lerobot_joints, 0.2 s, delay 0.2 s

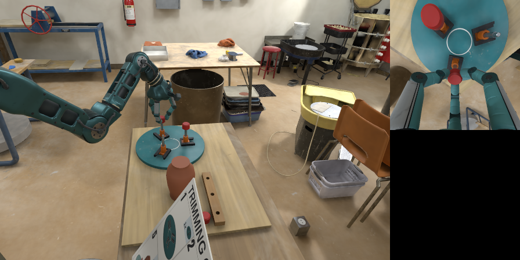R joints -17 34 97 -22 -95 -154, 569 104 119, 0 0 -100, -95 31 0, 25, tips 0 -21 152, 18 10 151, -18 10 152. Torso joints 718. Base. Camera 147 -601 608, 54 63 -56, 77 -63 3
{"j1.pos": -16.8, "j2.pos": 33.6, "j3.pos": 96.6, "j4.pos": -22.0, "j5.pos": -95.5, "j6.pos": -154.0, "grip.pos": 17, "thumb_x.pos": 0.0, "thumb_y.pos": -20.5, "thumb_z.pos": 151.8, "index_x.pos": 17.8, "index_y.pos": 10.3, "index_z.pos": 151.4, "middle_x.pos": -18.0, "middle_y.pos": 10.4, "middle_z.pos": 151.5, "t1.pos": 717.9, "forward.pos": 0.0, "left.pos": 0.0, "turn_left.pos": 0.0}

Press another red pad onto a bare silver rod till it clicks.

{"j1.pos": -16.7, "j2.pos": 33.2, "j3.pos": 96.3, "j4.pos": -21.9, "j5.pos": -94.7, "j6.pos": -153.8, "grip.pos": 6, "thumb_x.pos": 0.0, "thumb_y.pos": 8.0, "thumb_z.pos": 134.3, "index_x.pos": -15.7, "index_y.pos": -7.7, "index_z.pos": 125.3, "middle_x.pos": 16.0, "middle_y.pos": -8.6, "middle_z.pos": 125.4, "t1.pos": 717.9, "forward.pos": 0.0, "left.pos": 0.0, "turn_left.pos": 0.0}
